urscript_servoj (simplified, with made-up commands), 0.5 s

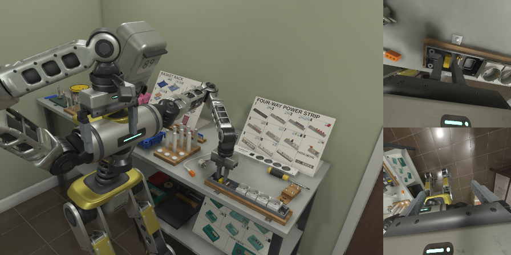R joints 164 40 -115 96 -33 111 -125, 282 -192 471, 0 0 -100, 0 -100 0, 110. L joints 60 98 -80 134 79 -74 130, 260 365 49, -1 0 -100, 100 2 -1, 22. Torso joints 378. Base. Camera 775 -522 793, -55 70 -45, 77 64 5
right: servoj([2.8680, 0.7011, -2.0037, 1.6842, -0.5750, 1.9434, -2.1837])
right: rq_move(0)
left: servoj([1.0469, 1.7035, -1.3960, 2.3403, 1.3750, -1.2848, 2.2645])
left: rq_move(204)
set_torso([0.378])
set_base([0.000, 0.000, 0.0000])

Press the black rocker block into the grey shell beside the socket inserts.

right: servoj([2.8680, 0.6989, -2.0031, 1.6794, -0.5743, 1.9462, -2.1848])
left: servoj([1.1500, 1.8816, -1.3290, 2.2415, 1.5653, -1.3706, 1.6288])
left: rq_move(153)
set_torso([0.376])
